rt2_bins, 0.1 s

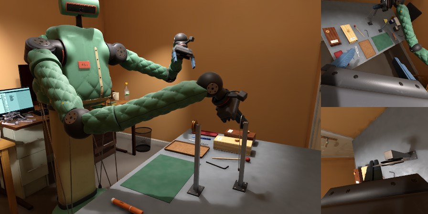R 1032 72 230, 43 56 -71, 15 -82 -56, 1. L 578 349 435, 52 -53 -67, -50 -82 27, 110. Camera 1287 -720 467, -62 75 -22, 77 64 0

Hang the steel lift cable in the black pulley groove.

0 128 128 126 127 128 128 247 128 128 128 128 128 128 0
